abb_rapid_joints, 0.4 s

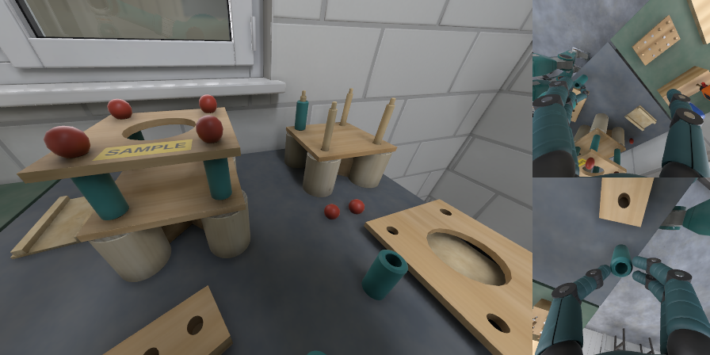R joints 95 -1 -84 79 81 -80 -87, 302 189 92, 0 0 -100, -99 -13 0, 30, tips 0 -24 146, 12 23 146, -12 23 146. L joints 110 88 -95 109 -72 83 61, 429 332 294, 0 0 -100, 94 34 0, 126, tips 0 75 146, 12 -74 147, -12 -74 147. Torso joints 474. Base. Head -43 34. Camera 172 -60 304, 60 -56 -57, -68 -73 0
T_ROB_R: MoveAbsJ [95.1,-1.3,-84.1,79.2,81.1,-79.8,-87.5], vmax, fine, tool0;
T_ROB_R: g_MoveTo 29.9;
T_ROB_R: Set_thumb [0.0,-23.7,145.7];
T_ROB_R: Set_index [11.5,23.2,146.5];
T_ROB_R: Set_middle [-11.5,23.4,146.5];
T_ROB_L: MoveAbsJ [110.2,88.0,-94.5,108.6,-72.3,82.6,60.6], vmax, fine, tool0;
T_ROB_L: g_MoveTo 126.1;
T_ROB_L: Set_thumb [0.0,74.9,145.5];
T_ROB_L: Set_index [11.5,-74.3,146.8];
T_ROB_L: Set_middle [-11.5,-74.2,146.9];
Set_torso [474.3];
Set_base [0.0,0.0,0.0];
Set_head [-43.1,34.4];

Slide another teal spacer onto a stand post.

T_ROB_R: MoveAbsJ [93.8,-1.8,-85.3,78.3,79.9,-78.7,-87.6], vmax, fine, tool0;
T_ROB_R: g_MoveTo 9.9;
T_ROB_R: Set_thumb [0.0,-9.6,141.7];
T_ROB_R: Set_index [11.5,11.8,144.5];
T_ROB_R: Set_middle [-11.5,12.5,144.4];
T_ROB_L: Set_thumb [0.0,75.3,145.9];
T_ROB_L: Set_index [11.5,-73.5,146.9];
T_ROB_L: Set_middle [-11.5,-74.1,147.0];
Set_base [-0.1,0.0,0.0];
Set_head [-42.9,34.4];
